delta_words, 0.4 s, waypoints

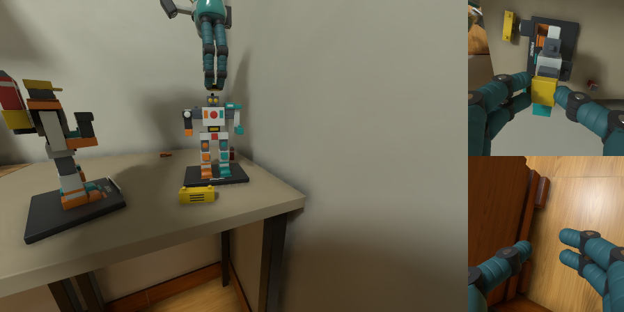R 172 663 -373, -17 78 -60, -57 42 71, 25, tips 0 -22 145, 12 21 147, -12 21 147. L -45 -50 350, 1 100 -6, -30 6 95, 19, tips 0 15 142, 12 -21 148, -12 -21 148. Base. Head 16 17. Camera 938, 0 29 96, 100 0 0

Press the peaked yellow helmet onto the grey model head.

R right 0 open 1t500501500i500500500m500500500 L left 1 down 1 away 2 tipnear 5 cw 2 tipright 1 close 15t500477489i500528488m500528488 B500500500 E500500
